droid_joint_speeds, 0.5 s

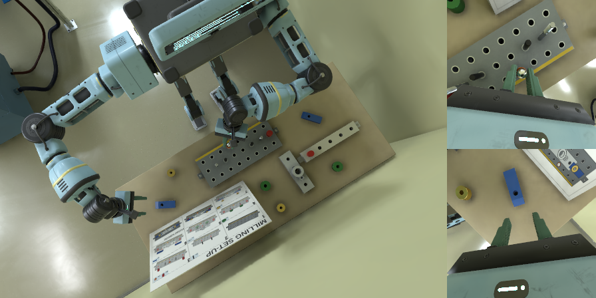R joints 64 91 -43 100 -71 69 -52, 443 -489 49, 23 36 -91, 84 -54 0, 46. L joints 102 9 -81 114 -122 88 57, 414 -87 60, 32 -30 -90, -69 -72 -1, 21. Torso joints 413. Base. Camera 558 -179 1199, -12 6 -99, 52 86 -2

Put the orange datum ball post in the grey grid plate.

[0.00, 0.00, 0.00, 0.00, 0.00, 0.00, 0.00, 0.59, -0.06, 0.01, -0.06, -0.01, -0.08, -0.05, 0.00, 1.00, 0.000, 0.000, 0.000, 0.000]
